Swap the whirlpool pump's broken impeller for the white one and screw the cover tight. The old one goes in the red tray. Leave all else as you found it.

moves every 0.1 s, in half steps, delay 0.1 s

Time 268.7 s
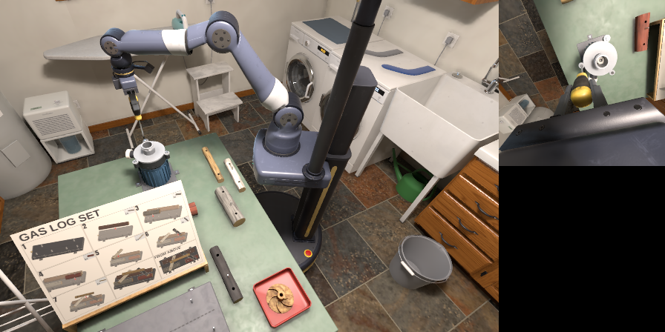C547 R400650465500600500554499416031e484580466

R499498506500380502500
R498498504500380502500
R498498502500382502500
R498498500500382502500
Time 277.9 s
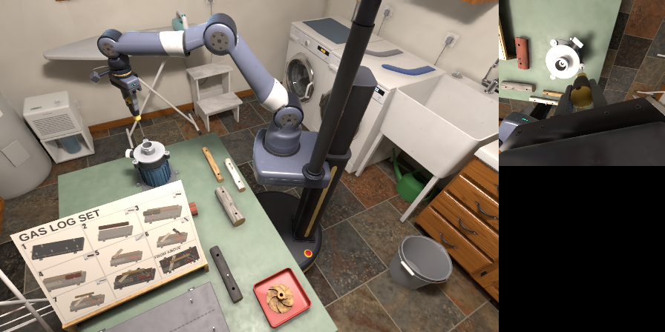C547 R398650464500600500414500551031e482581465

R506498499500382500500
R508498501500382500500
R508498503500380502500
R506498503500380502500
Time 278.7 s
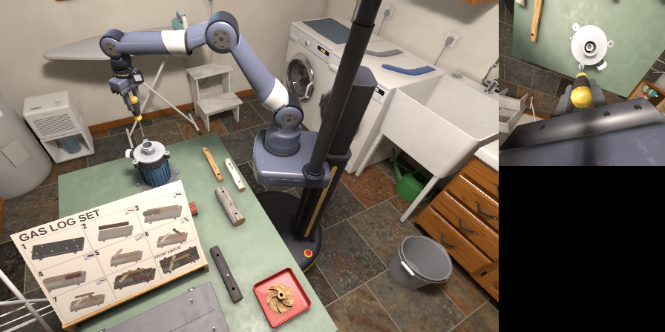C547 R400650464500600499469499405031e484580465

R503498506500382502500
R501498508500380500500
R499498506500382500500
R501498506500382502500
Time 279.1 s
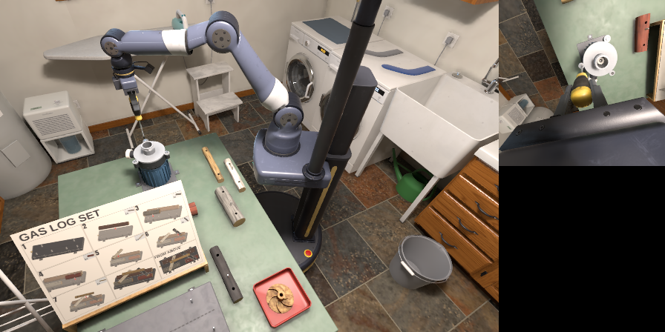C547 R400650465501600499555499417031e483580466

R500498504500382502500
R498498504500382502500
R496498502500382500500
R498496500500382502500
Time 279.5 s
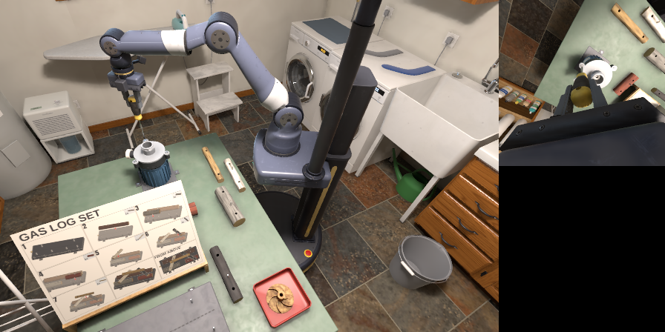C547 R399650466501600500600499491031e483580466

R498498498500380502500
R500500498500390502500
R500508500500432500500
R502514502500484500500
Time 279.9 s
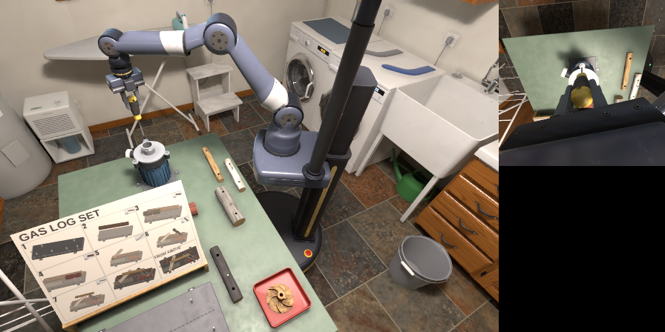C547 R398650466500600500571500570031e482581466

R504512502500546500500
R506504503500592500500
R506504503500614500500
R506504501500622500500
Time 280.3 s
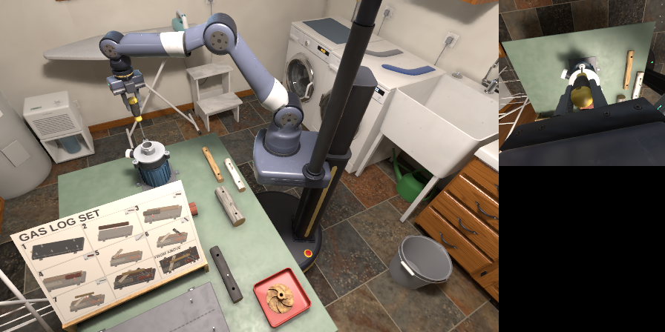C547 R399652466500600500586500551031e482581466

R506502499500620500500
R506502499500620500500
R506502497498622500500
R506502497498620500500
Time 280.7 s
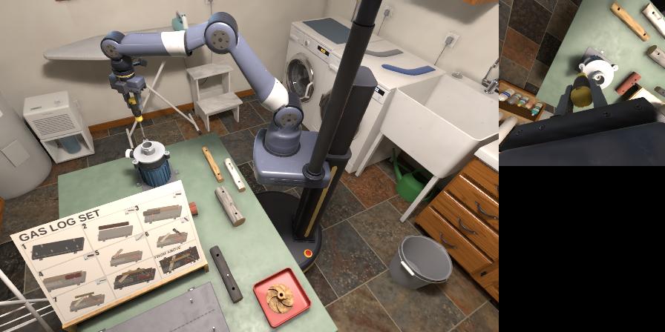C547 R400652466500600500594500465031e483580466

R504502496500618500500
R502502496500620500500
R502502496498620500500
R502502498498610500500
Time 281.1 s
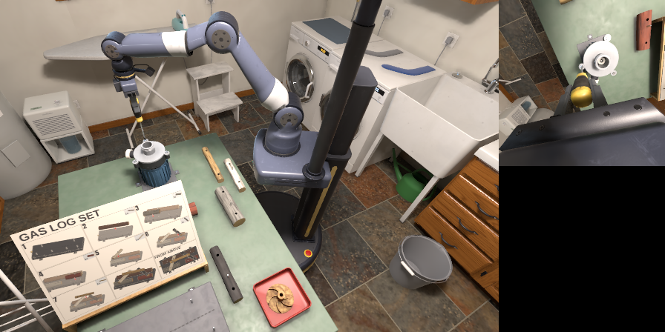C547 R400652465501600500532500405031e483580465

R500502498500572500500
R500502500500528500500
hold
hold
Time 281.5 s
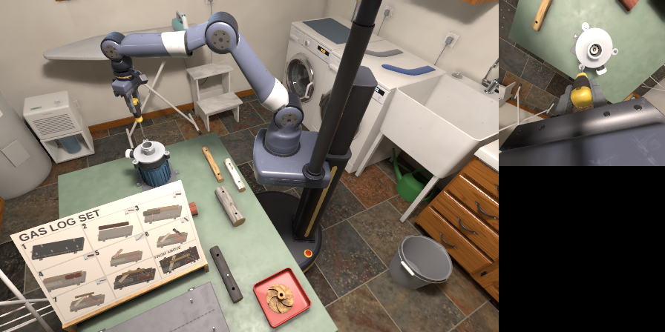C547 R400652464501600500480500402031e483580465

R500502498500550502500
R500502496500600502500
R498502498500618500500
R496502498500620500500
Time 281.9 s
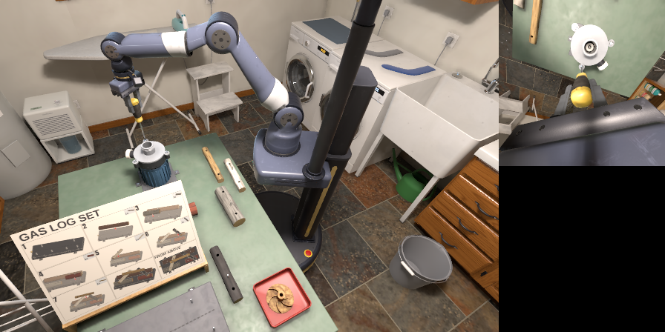C547 R400652464500600500447500415031e483580465

R496502500500620500500
R504498502500470500500
hold
hold
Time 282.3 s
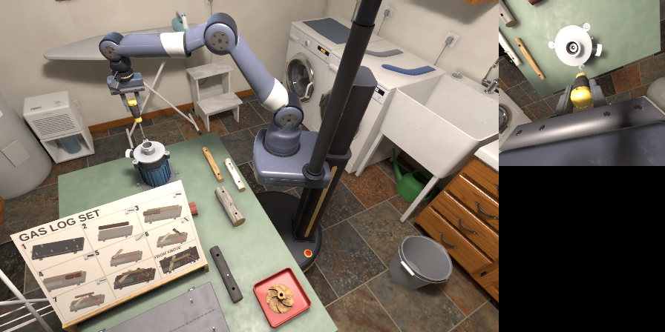C547 R399652464500600500411500454031e482581465

R502498502
hold
R502498502500506500500
R502500500500532500500
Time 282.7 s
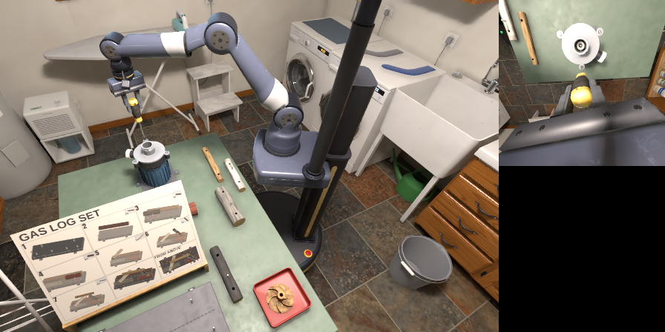C547 R400652464501600500424500436031e483580465

R500502500500558500500
R500502500500568500500
R500502500500572500500
R500502500500574500500
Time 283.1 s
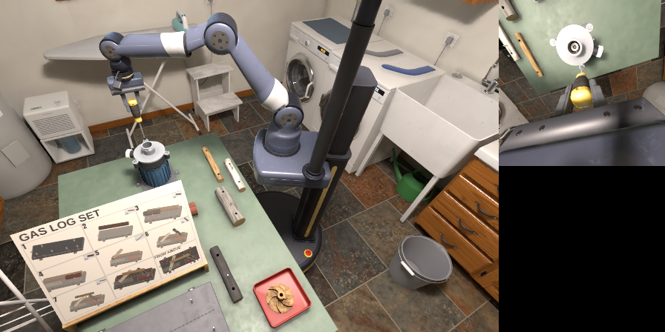C547 R399652464500600500407500464031e482581465

R498502502500574500500
R498502502500574500500
R500502502500566500500
R500502502500542500500
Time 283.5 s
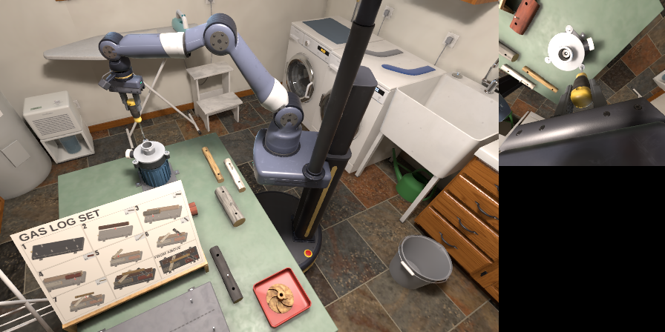C547 R399652464500600500401500515031e482581465

hold
R502502502500510500500
hold
hold
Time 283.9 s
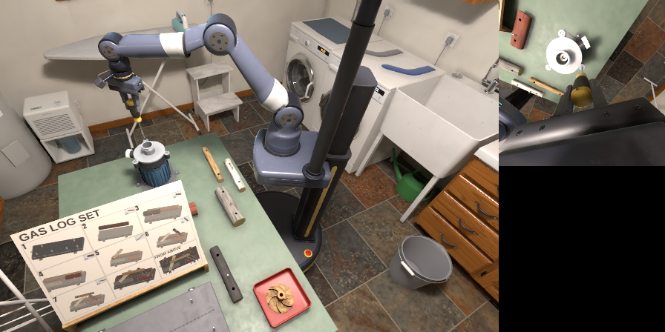C547 R398652464500600500405500530032e482581465

R502502502500494500504
R502502502500480500500
R504500502500480500500
R504496502500486500500
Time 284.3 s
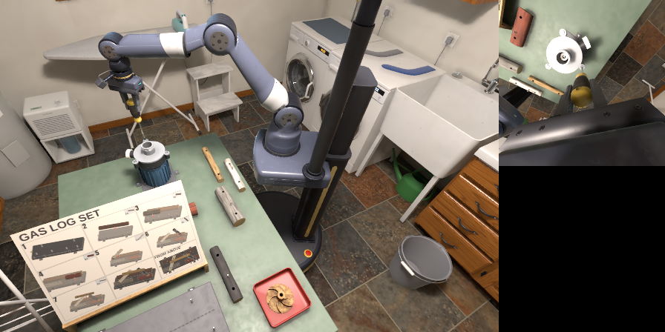C547 R398652464500600500403500524032e482581465

R502488502500492500500
R504478502500494500500
R511472505502486502500
R521472510506474503500
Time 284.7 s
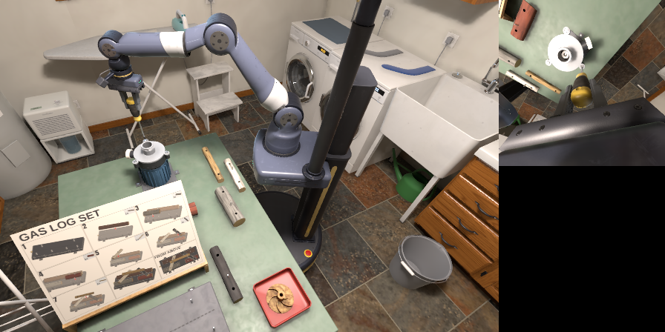C547 R399650464500600500401500517032e482581465

R534478512510454503500
R542486515512434503500
R548500517514420500500
R552512516518410500500
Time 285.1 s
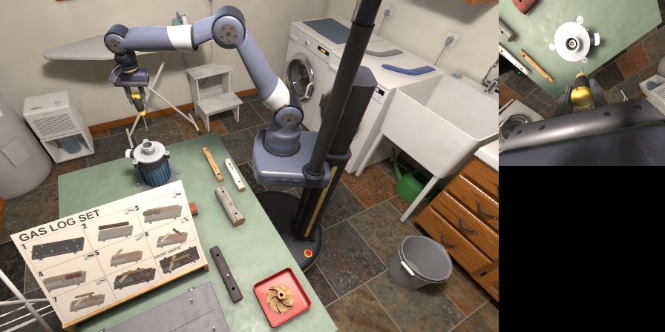C547 R405646466497600506402498483032e490575464

R552522512520406498500
R549528510519406494500
R547536509521404492500
R547542505523404489500
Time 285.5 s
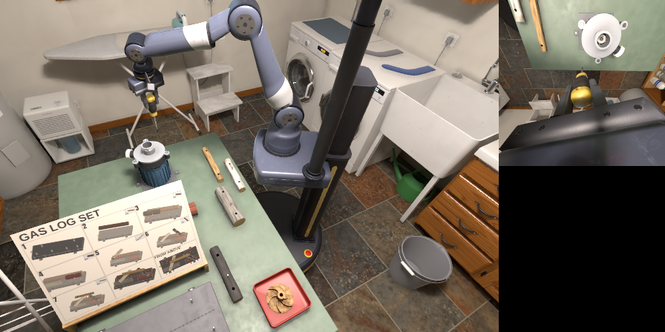C547 R415651469491598516435507424032e501568464

R547546503525406487500
R546550501524408485500
R546554497526408481500
R546556495528408479500
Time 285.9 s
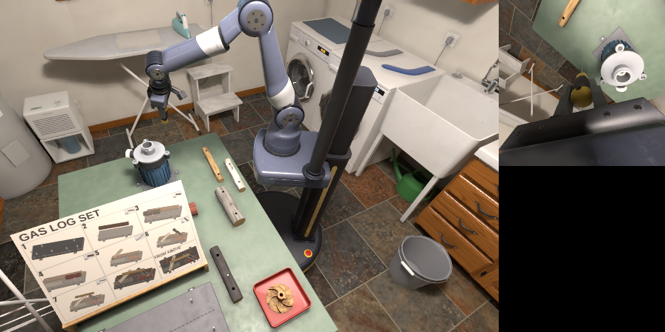C547 R425661470485596525501526403032e507565462

R545560493530408479500
R545558491530412477500
R545560489531412472500
R545560485533412470500
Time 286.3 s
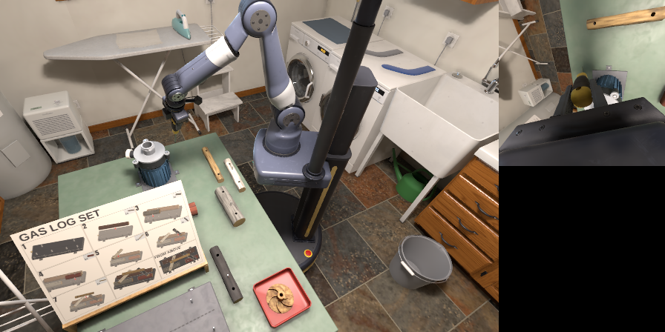C547 R435674468480592535565539435032e508565459

R542558483533414470500
R542556481533416468500
R540552481533422468500
R538550482533426468500
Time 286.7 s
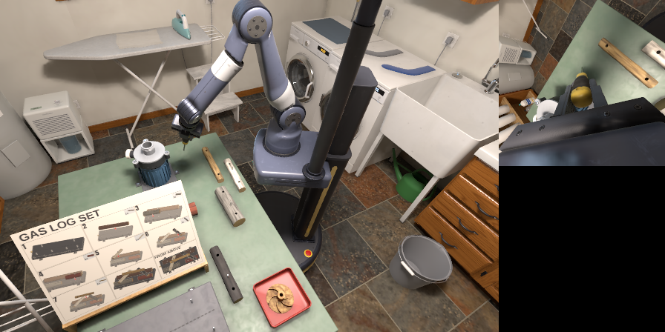C547 R444687464476587543596527499032e504567453

R529550487527438473500
R519548494520456480500
R514546496511474487500
R511544493501488492500
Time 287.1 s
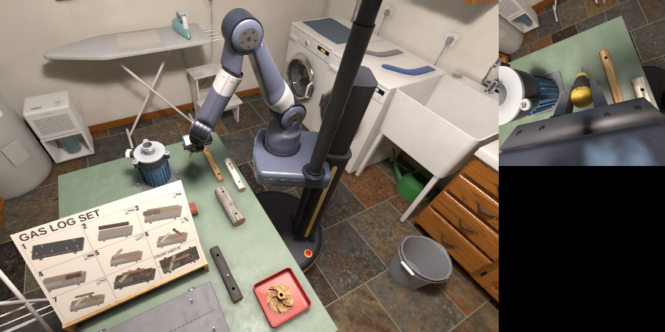C547 R450698461472583548588503546032e497572446

R514544484495496493500
R519546476489500493504
R519546470485500494500
R519548470485500492500
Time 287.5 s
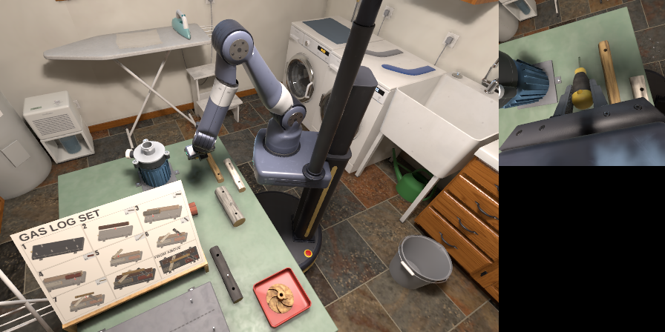C547 R453708457473585546586499551032e491578441

R517550472485500492500
R517552476485500492500
R514548480487500493500
R510546485487500493500
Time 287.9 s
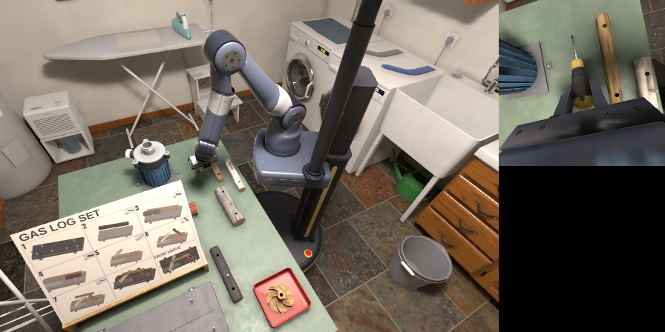C547 R456718451478590538586499552032e486583437

R509540489489500493500
R507536493489500495500
R505534493491500495500
R505532493492500497500
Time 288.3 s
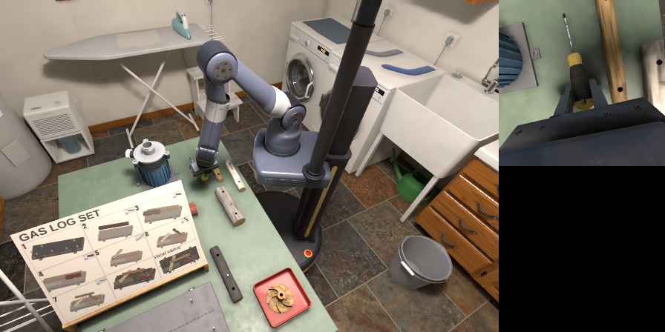C547 R458727448481593531585500552032e481589436

R506528495494500497500
R504522498494500497520
R502512500
hold
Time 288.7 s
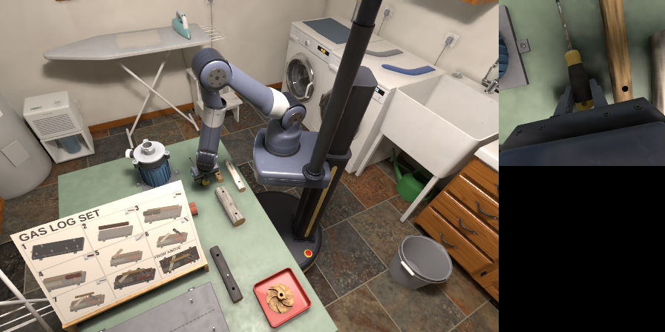C547 R459734447484595527586500552036e477594435

hold
hold
hold
R504478500
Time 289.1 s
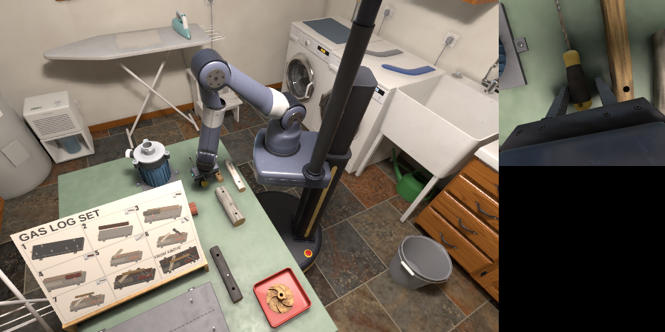C547 R459734447484595526586500552052e476594435

R504456498
R502436496496506502500
R500424496493516507528
R498410496485528512500
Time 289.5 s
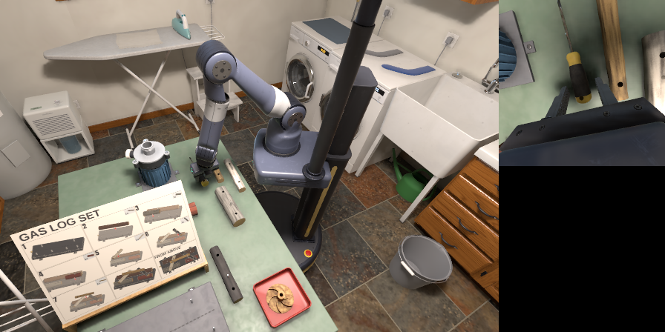C547 R459726446484595526586501550052e482587437

R494404497480540516500
R490396497472554519500
R487390495464566522500
R487388495460572523500
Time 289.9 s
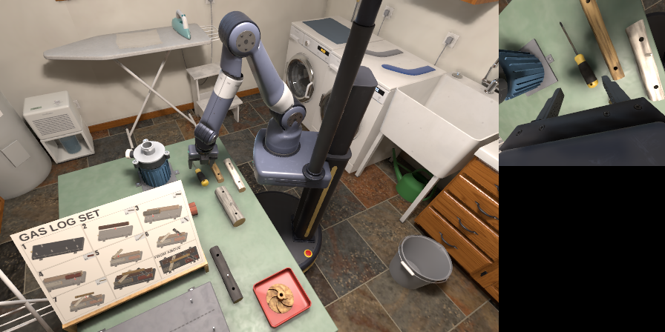C547 R458705445479596517596517522080e499571447

R487388495458572519500
R487392495457568515500
R487402495461560512500
R488416497465552508500
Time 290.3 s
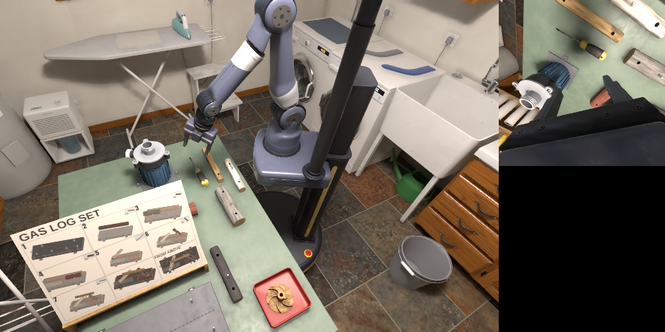C547 R455681444470595501589528463080e523560459

R492434499470540505500
R496462498482524504500
R498486500
hold
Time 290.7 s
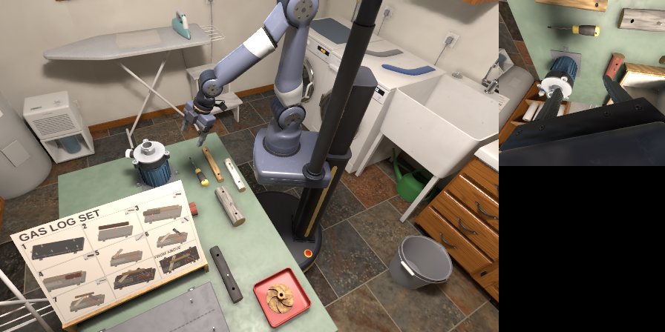C547 R453667443463593491571521433080e536558464

hold
hold
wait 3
R500502502
hold
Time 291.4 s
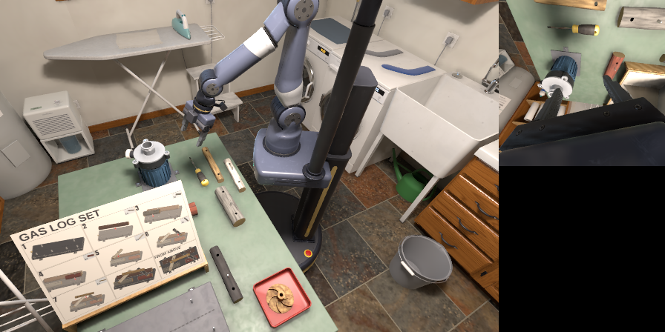C547 R453667443463593491571521433080e536558464

hold
R500498500
hold
hold
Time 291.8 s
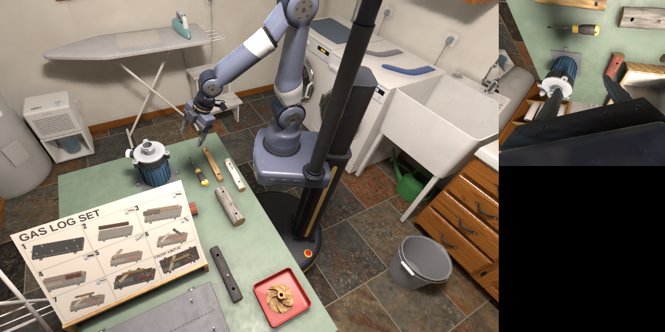C547 R453667443463593491571521433080e536558464

hold
hold
hold
hold
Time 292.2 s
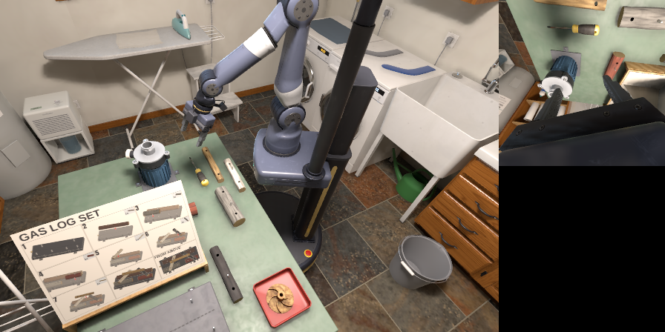C547 R453667443463593491571521433080e536558464

done
